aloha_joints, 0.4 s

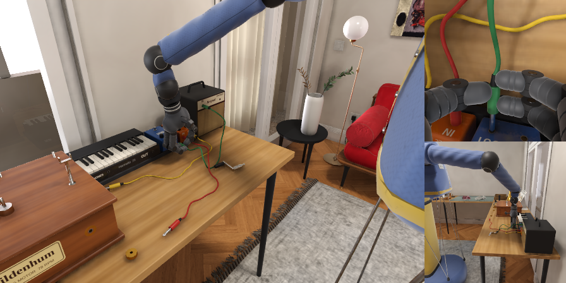R joints 84 23 -116 80 -74 -8 66, 813 -208 818, -1 -24 -97, 12 96 -24, 4, tips 0 -15 158, 15 9 160, -15 13 160. Torso joints 835. Base. Camera 172 487 1355, 52 -71 -48, -81 -59 0
[1.467, 0.400, -2.024, 1.394, -1.287, -0.134, 1.151, 0.02, 0.000, -0.015, 0.158, 0.015, 0.009, 0.160, -0.015, 0.013, 0.160, 0.835, 0.000, 0.000, 0.000]

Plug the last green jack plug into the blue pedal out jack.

[1.466, 0.392, -2.023, 1.365, -1.284, -0.127, 1.132, 0.00, 0.000, 0.001, 0.147, 0.015, -0.006, 0.152, -0.015, -0.002, 0.151, 0.835, 0.000, 0.000, 0.000]
